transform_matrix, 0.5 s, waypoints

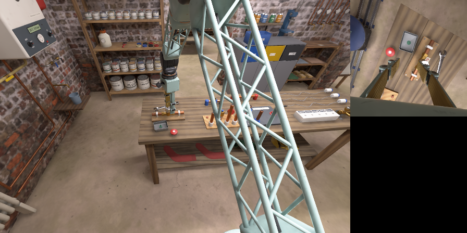R 855 167 163, 2 1 -100, 95 31 2, 68. Camera 62 202 815, 73 -7 -68, -9 -100 0
matrix: -0.314 0.949 0.016 0.855 0.949 0.314 0.006 0.167 0.001 0.017 -1.000 0.163; gripper: 0.068

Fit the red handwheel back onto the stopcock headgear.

matrix: -0.314 0.949 -0.001 0.762 0.949 0.314 0.003 0.151 0.003 0.000 -1.000 0.113
